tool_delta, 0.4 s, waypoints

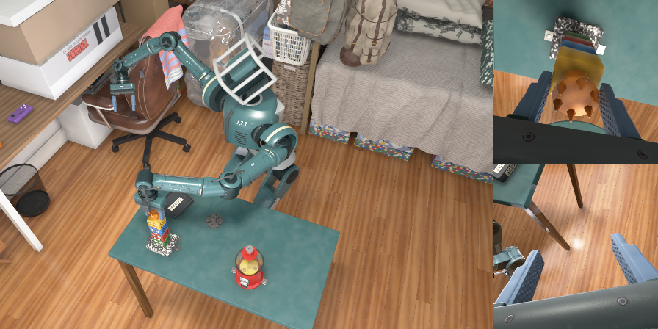R -600 1332 1520, 6 72 -69, -100 1 -8, 78. L -354 1324 888, 0 100 -1, 94 -1 -34, 53. Base. Camera 1553, 0 76 66, 100 0 0

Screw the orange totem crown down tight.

R500500500500500500500 L500500500500500397500 B500500500
